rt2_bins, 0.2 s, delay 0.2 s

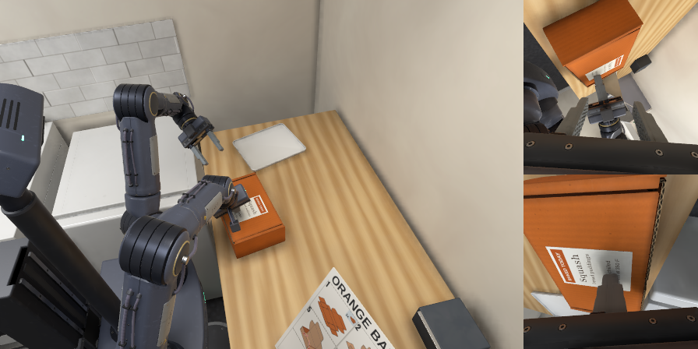R 315 251 97, 17 41 -90, -95 -18 -26, 0. L 269 421 181, 42 -82 -39, 81 15 57, 60. Base. Camera 323 -433 933, 8 69 -72, 98 -18 -6

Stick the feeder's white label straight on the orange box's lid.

0 129 101 148 125 123 126 162 128 128 128 128 128 128 115 128 128 128
